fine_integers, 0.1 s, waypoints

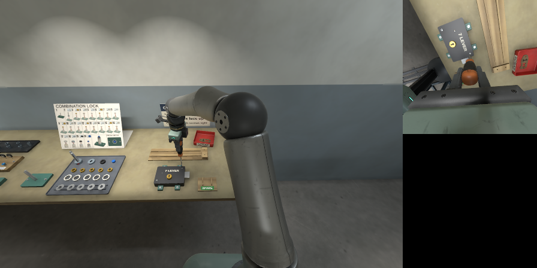R 541 266 215, 0 2 -100, 98 -20 0, 31. Camera 17 151 749, 76 1 -65, 1 -100 0
54056,26618,21538,-24204,-19837,-146,3105

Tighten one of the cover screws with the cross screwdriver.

54267,26610,21538,-18416,-25195,-178,2242
